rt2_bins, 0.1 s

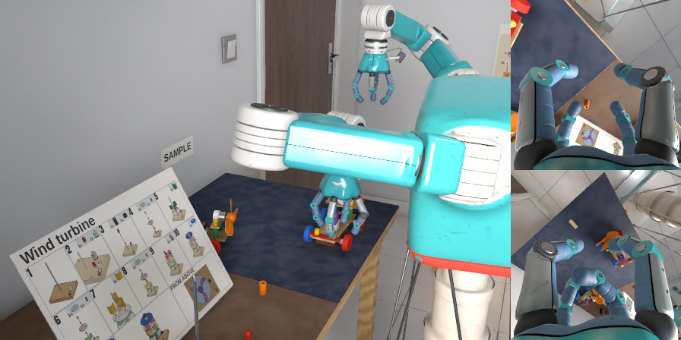R 273 -323 331, 0 1 -100, -2 100 1, 0, tips 0 -28 123, 28 0 123, 0 -17 85, -28 0 123. L 271 100 157, 0 0 -100, -99 14 0, 60, tips 0 37 123, 36 0 123, 0 -36 123, -36 0 123. Base. Camera 89 1108 689, 32 -87 -37, -94 -34 -1

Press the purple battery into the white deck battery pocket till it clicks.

1 128 128 128 128 128 128 255 128 128 128 128 128 128 128 128 128 128 128 128 128 128 128 128 128 128 133 128 128 128 128 128 128 128 128 128 128 128 128 128 128 128
